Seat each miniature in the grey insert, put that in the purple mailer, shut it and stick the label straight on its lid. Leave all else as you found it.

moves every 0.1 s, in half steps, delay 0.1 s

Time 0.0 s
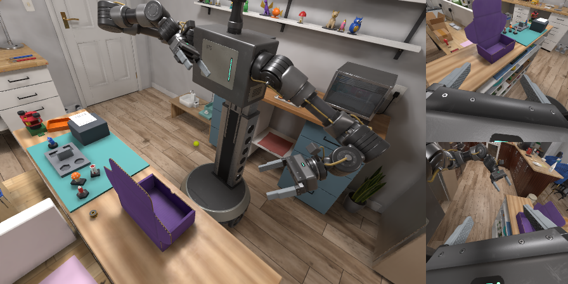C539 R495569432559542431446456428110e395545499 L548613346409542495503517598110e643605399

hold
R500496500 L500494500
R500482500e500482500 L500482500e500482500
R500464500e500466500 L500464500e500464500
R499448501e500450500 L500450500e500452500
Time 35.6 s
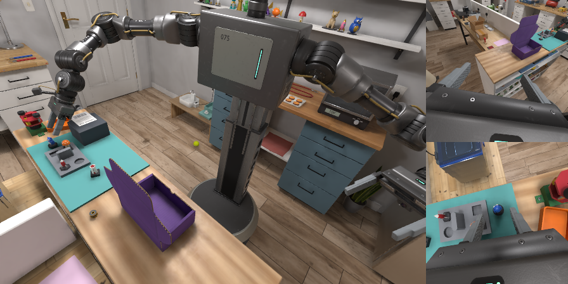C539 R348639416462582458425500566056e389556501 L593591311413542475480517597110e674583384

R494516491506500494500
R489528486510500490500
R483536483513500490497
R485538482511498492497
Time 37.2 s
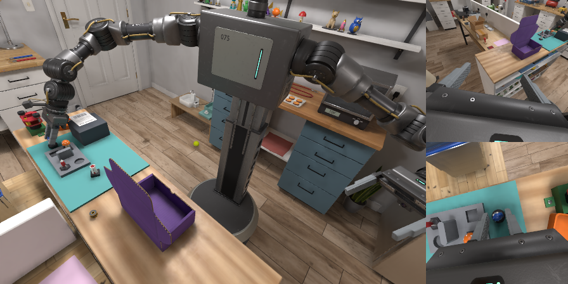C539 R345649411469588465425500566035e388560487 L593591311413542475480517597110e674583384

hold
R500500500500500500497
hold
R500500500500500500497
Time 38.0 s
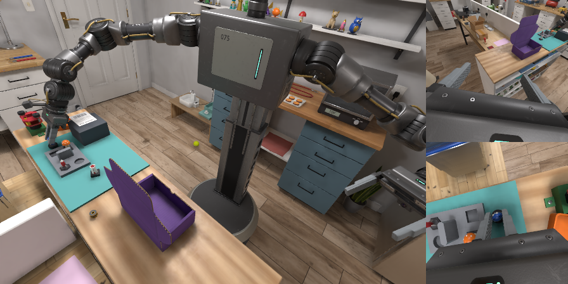C539 R345649411469588465425500566023e388560487 L593591311413542475480517597110e674583384

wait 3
R500500500500500500497
hold
hold
R500488500
R503472500
R509444494
R521424490e496458510
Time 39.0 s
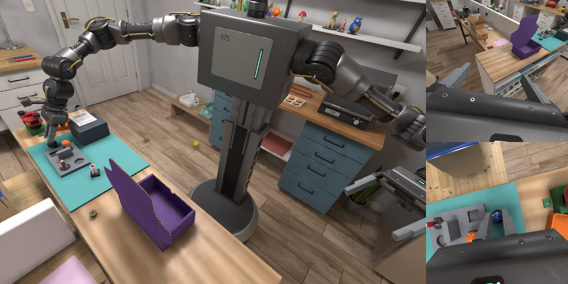C539 R345644411469588465425500566023e387558488 L593591311413542475480517597110e674583384

R543418483e497460511
R567430479e499470504
R588454475e499482499
R603476471e499492484
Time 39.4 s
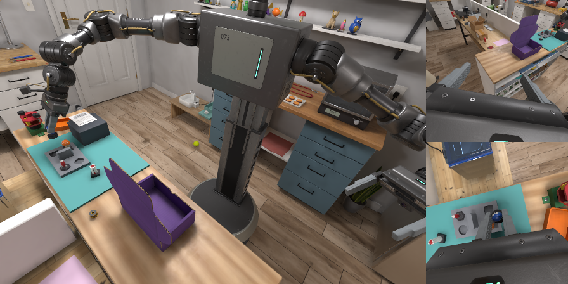C539 R356630407469588464425500566023e387551490 L593591311413542475480517597110e673583384

R612492468e499496470
R612504465
R596520458
R572538451
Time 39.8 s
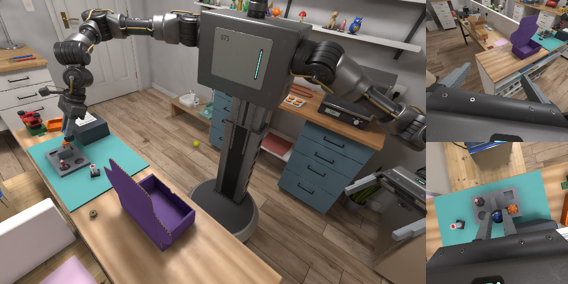C539 R377630400469588464425500566023e387552483 L593591311413542475480517597110e674583384

R540558446
R514570446
R500560463
R497540480
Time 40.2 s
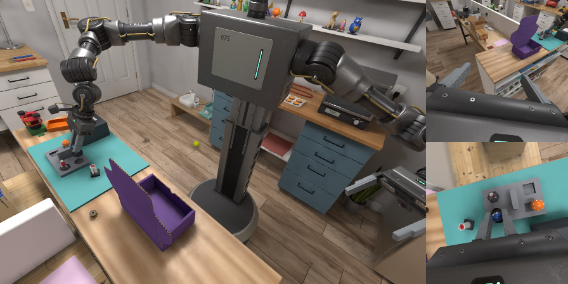C539 R382642391469589465425500566023e388558471 L593591311413542475480517597110e674583384

R499518493
R501506499
R500500500
hold
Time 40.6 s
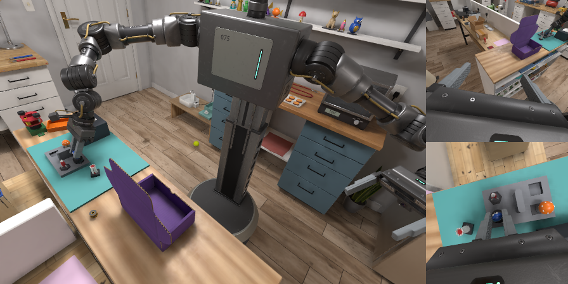C539 R382644390469588465425500566023e389560470 L593591311413542475480517597110e674583384

hold
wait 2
R500500500
R500504500
R500508500
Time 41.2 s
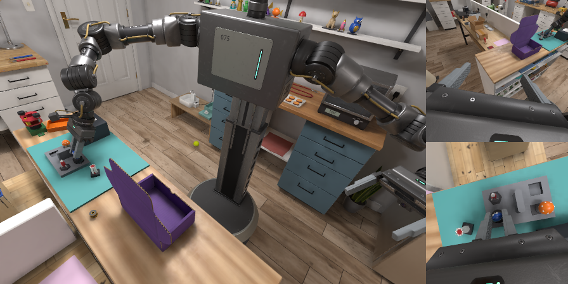C539 R382645390469588465425500566023e389560470 L593591311413542475480517597110e674583384

R500512500
R500512500
R501512501
R501516501
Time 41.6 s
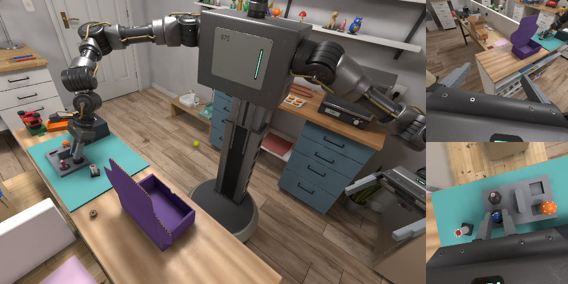C539 R382646390469588464425500566023e389561470 L593591311413542475480517597110e673583384

R500520500
hold
R497516497500500500507
hold
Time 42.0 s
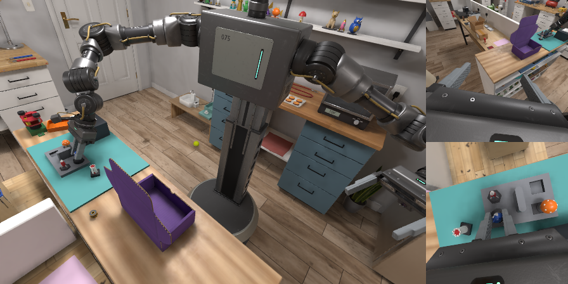C539 R382647390469588464425500566023e389562470 L593591311413541475480517597110e673583384

hold
hold
hold
hold
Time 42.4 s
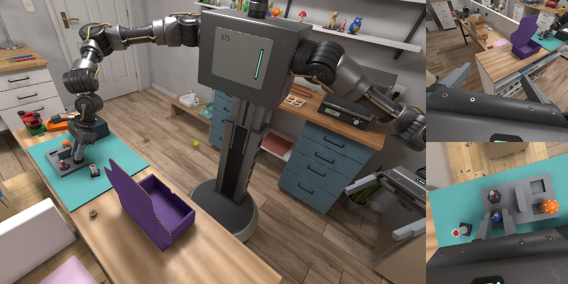C539 R382648390469588464425500566024e389562470 L593591311413542475480517597110e674583384

R500502500
R501496501501500499500
R500492500507500493500
R500490500514500486500
